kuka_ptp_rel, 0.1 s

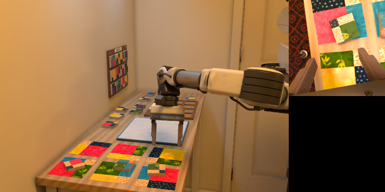R joints -78 107 85 128 87 101 -143, 599 165 875, -3 38 -92, 100 7 0, 73. Torso joints 526. Base. Camera 445 1055 1283, 24 -93 -26, -97 -24 -1

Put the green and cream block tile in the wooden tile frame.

PTP_REL {A1 -0.05, A2 -0.28, A3 1.53, A4 -1.93, A5 1.04, A6 -0.19, A7 0.23}
